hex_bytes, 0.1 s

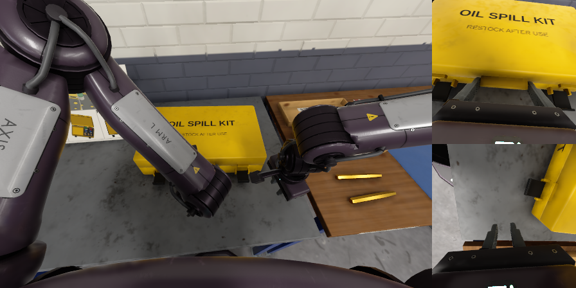R 187 478 213, 8 99 13, -31 -10 95, 26. L -53 506 293, -2 70 71, 100 0 3, 100. Base. Head 0 52. Camera 580, 0 78 62, 100 0 0

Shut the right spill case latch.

83C80F8157BB7C174ECBC8008008008008008001CD800800800800800
